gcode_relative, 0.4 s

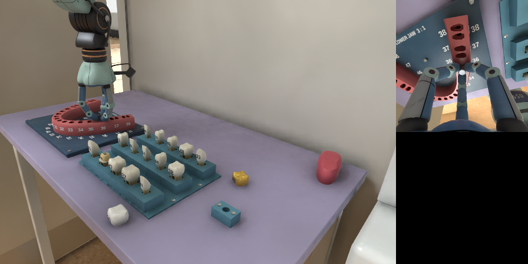R 445 178 61, 0 1 -100, -80 -60 0, 12, tips 0 -14 147, 13 7 146, -12 7 147. Base. Camera 94 -510 335, 68 62 -40, 68 -73 4

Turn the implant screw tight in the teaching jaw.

G91 G1 X0.0 Y0.0 Z0.0 A0.0 B0.0 C33.3 S24.9
M100 (thumb) 0.0 -5.9 0.3
M100 (index) 4.2 2.7 0.3
M100 (middle) -4.6 2.3 0.2
